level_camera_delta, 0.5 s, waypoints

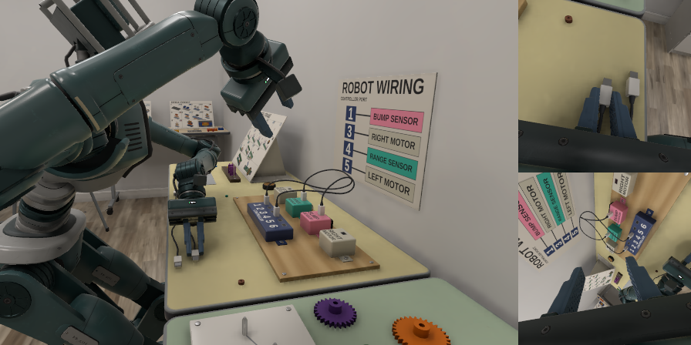R 30 40 579, 33 61 72, -55 74 -38, 56. L -140 343 676, 17 68 -72, -97 0 -23, 15. Base. Camera 359, 0 24 97, 100 -1 0

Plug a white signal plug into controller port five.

R501500499500500500500 L501320553525513449485 B500500500
